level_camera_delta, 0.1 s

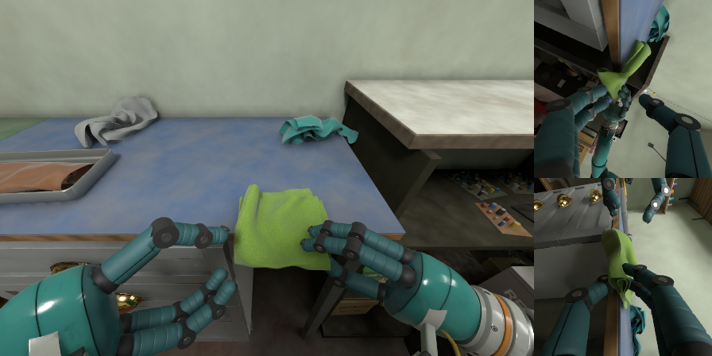R 65 225 133, -85 4 52, 0 -100 7, 1, tips 0 -12 147, 12 6 148, -12 7 148. L -54 201 98, 79 25 57, 0 -92 40, 44, tips 0 31 146, 12 -30 147, -12 -30 146. Base. Head 0 40. Camera 1054, 0 64 77, 100 0 0

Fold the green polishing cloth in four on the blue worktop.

R500500500500500500499t500518492i500485493m500487494 L494508496516496501501t500501500i500499500m500500500 B500500500
